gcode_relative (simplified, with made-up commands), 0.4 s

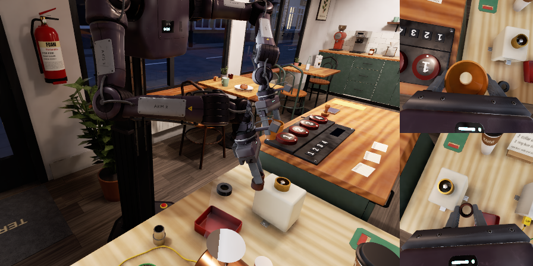R 563 -159 184, 42 8 -91, 19 -98 0, 30. L 525 129 219, 38 -8 -92, -19 -98 0, 84. Base. Camera 680 -749 595, -43 79 -44, 86 50 5

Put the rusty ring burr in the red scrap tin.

T1 G91 G1 X-50.9 Y-60.7 Z-43.9 A0.3 B0.0 C-3.3 S0.0
T2 G91 G1 X0.0 Y0.0 Z0.0 A0.0 B0.0 C0.0 S78.1
